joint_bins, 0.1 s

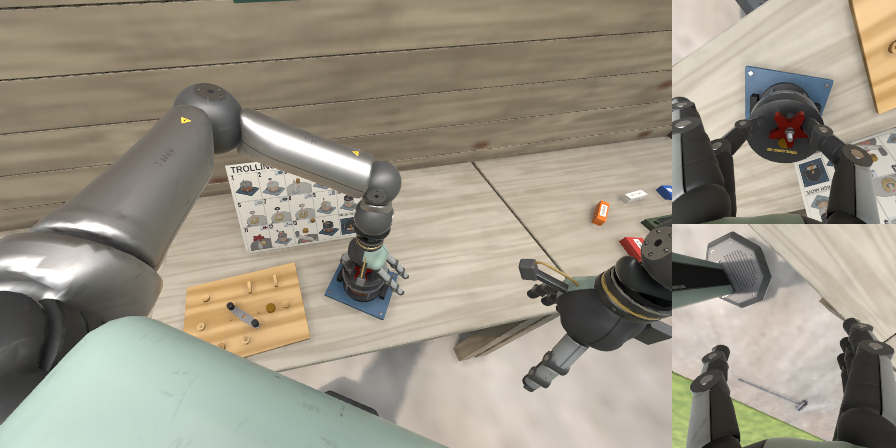R joints -40 129 53 144 -69 20 -169, 349 -236 1182, 0 1 -100, 97 -26 -1, 126, tips 0 -75 145, 23 74 147, 0 74 147, -23 74 147. L joints 91 21 -110 104 -70 -4 83, 462 70 993, 0 0 -100, -1 100 0, 41, tips 0 31 145, 23 -99 132, 0 -27 147, -23 -102 129. Torso joints 890. Base. Head 20 51. Camera 126 25 1611, 59 22 -78, 34 -94 0

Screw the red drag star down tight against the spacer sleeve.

128 128 128 128 128 128 128 255 128 128 128 128 128 128 128 128 128 128 128 128 128 129 128 128 128 128 128 65 128 126 128 128 128 128 128 129 128 128 128 128 128 128 128 128 128 128
